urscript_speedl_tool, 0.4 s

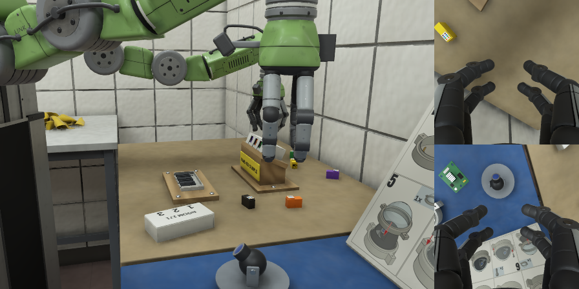R 85 107 444, 0 100 0, 13 0 99, 46, tips 18 -33 146, 18 28 146, -18 28 146, -18 -29 146. L 156 210 1088, -1 100 0, -81 -1 58, 39, tips 18 30 147, 18 -25 147, -18 -25 147, -18 25 147. Base. Camera 303, 0 24 97, 100 -1 0

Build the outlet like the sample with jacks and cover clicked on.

speedl(in_tool([0.002, -0.001, 0.001, 0.00, 0.00, 0.00]), a=5) # right
rq_move(163) # right
set_thumb([0.000, -0.006, 0.005]) # right
set_index([0.000, 0.043, 0.008]) # right
set_middle([0.000, 0.043, 0.008]) # right
set_ring([0.000, -0.040, 0.008]) # right
speedl(in_tool([-0.049, -0.089, 0.029, 0.01, -0.01, 1.53]), a=5) # left
rq_move(213) # left
set_thumb([0.000, -0.020, -0.004]) # left
set_index([0.000, 0.023, -0.007]) # left
set_middle([0.000, 0.023, -0.007]) # left
set_ring([0.000, -0.023, -0.007]) # left
set_base([0.000, 0.000, 0.000])
